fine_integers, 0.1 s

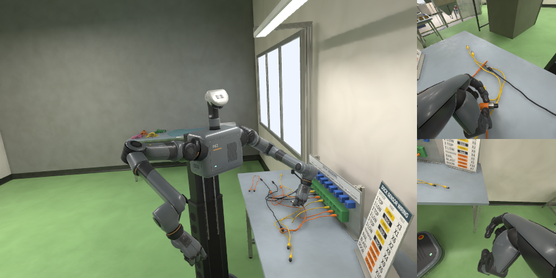R 424 -449 194, -38 17 -91, 89 34 -31, 12, tips 18 26 107, 26 66 109, 6 44 75, -13 40 67. L 320 354 82, -45 3 -89, -52 80 29, 0, tips 15 -33 107, 25 -55 109, 6 -44 64, -13 -42 57. Base. Camera 1200 -887 849, -79 57 -22, 60 79 -9
42420,-44925,19405,-15949,-22034,1180,1218,1757,2627,10745,2573,6626,10856,560,4363,7506,-1311,4038,6686,31978,35391,8230,8344,-25613,-2451,0,1502,-3299,10721,2463,-5466,10887,560,-4424,6409,-1345,-4181,5727,0,0,0

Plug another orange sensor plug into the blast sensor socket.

42422,-44949,19379,-15951,-22038,1183,1253,1752,2633,10744,2572,6667,10855,560,4372,7433,-1309,4037,6763,32283,35237,10426,11966,-23960,-2037,0,1919,-4573,10203,2365,-4286,10156,560,-4424,6393,-1335,-4195,5704,0,1,1
